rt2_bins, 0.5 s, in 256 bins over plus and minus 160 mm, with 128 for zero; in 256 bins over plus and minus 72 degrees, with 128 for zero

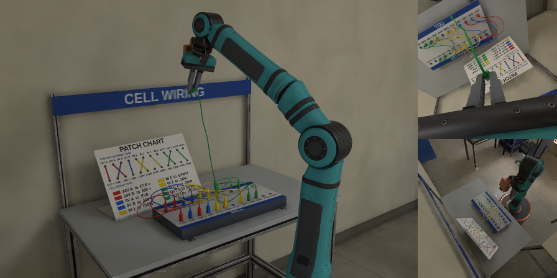R 496 97 539, 34 9 -94, 21 96 17, 11. Camera -681 878 694, 79 -57 -24, -59 -81 -2

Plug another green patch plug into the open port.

0 145 51 126 138 139 72 255
